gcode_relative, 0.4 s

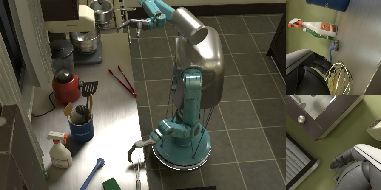R 431 63 435, 38 93 0, 92 -38 4, 96, tips 15 -12 123, 21 106 124, 4 106 125. L 350 593 31, 17 61 -78, -95 -10 -28, 69, tips 15 -5 125, 21 -89 126, 4 -89 125. Camera 371 1500 1592, -2 -65 -76, -100 -2 4

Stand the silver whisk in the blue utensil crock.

T2 G91 G1 X1.6 Y-0.2 Z-0.4 A0.0 B-0.5 C0.0 S61.9
T2 M100 (thumb) -0.2 -3.4 0.0
T2 M100 (index) 0.0 3.2 0.0
T2 M100 (middle) 0.0 5.2 0.0
